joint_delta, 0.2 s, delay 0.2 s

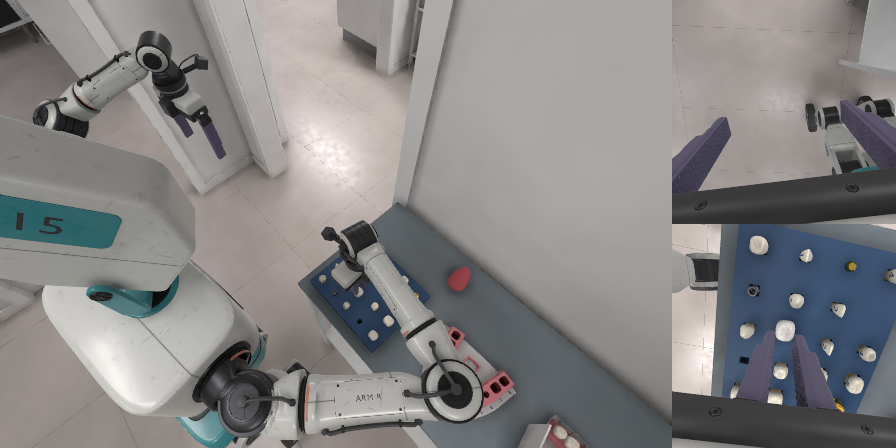R joints 93 53 -91 121 -87 91 -14, 382 -207 946, -1 -1 -100, 99 -15 -1, 20. L joints 125 61 -95 101 112 -112 43, 400 330 1145, 0 0 -100, 0 -100 0, 128. Torso joints 364. Base. Camera 131 -388 1786, 37 35 -86, 62 -78 -5

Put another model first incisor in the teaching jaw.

R499339493415500482594500 L501499501499501499500500 T499 B500500500
